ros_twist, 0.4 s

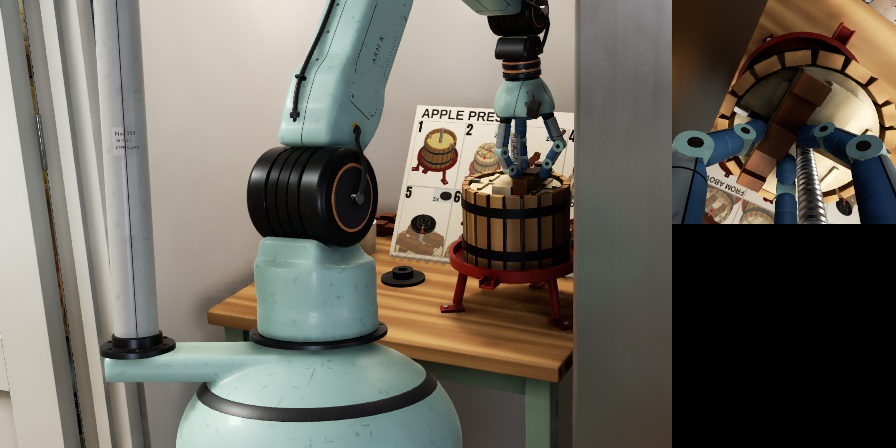R 447 -277 956, -3 -5 -100, 39 92 -6, 26, tips 0 -25 147, 15 11 145, -16 11 145. Base. Camera -1304 -189 1423, 95 12 -30, 11 -99 -6

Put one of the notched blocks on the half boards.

twist: {linear: {x: 0.000, y: 0.000, z: 0.000}, angular: {x: 0.00, y: 0.00, z: 0.00}}
gripper: {position: 0.034}
thumb: {thumb_x: 0.000, thumb_y: -0.016, thumb_z: 0.003}
index: {index_x: 0.011, index_y: 0.010, index_z: 0.001}
middle: {middle_x: -0.011, middle_y: 0.010, middle_z: 0.001}
cmd_vel: {linear: {x: 0.000, y: 0.000}, angular: {z: 0.000}}
